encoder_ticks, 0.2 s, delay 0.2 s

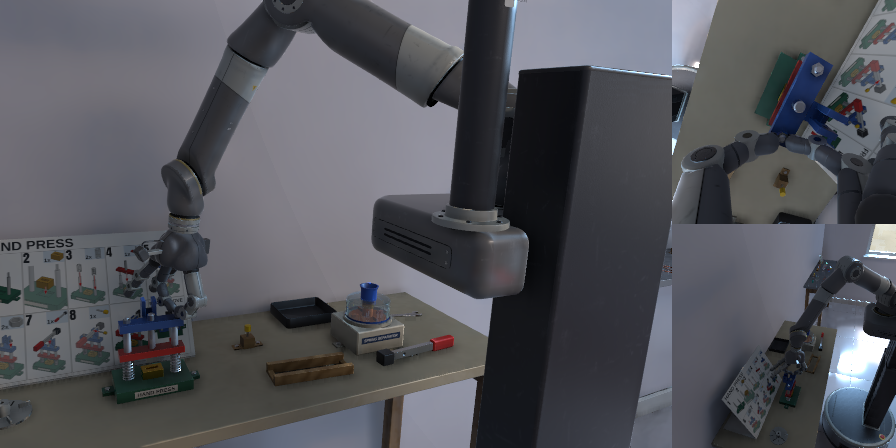R joints -45 54 -4 94 6 30 -3, 500 410 147, 4 10 -99, 90 43 8, 7, tips 0 -18 157, 30 122 159, 0 12 159, -30 123 159. Torso joints 978. Base. Camera -539 572 558, 88 -44 -20, -43 -90 5
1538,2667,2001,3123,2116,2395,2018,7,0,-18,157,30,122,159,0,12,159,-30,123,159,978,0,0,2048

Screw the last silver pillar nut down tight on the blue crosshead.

1454,2679,1889,3123,2294,2425,2340,0,0,-14,156,30,111,167,0,9,158,-30,112,166,978,0,0,2048
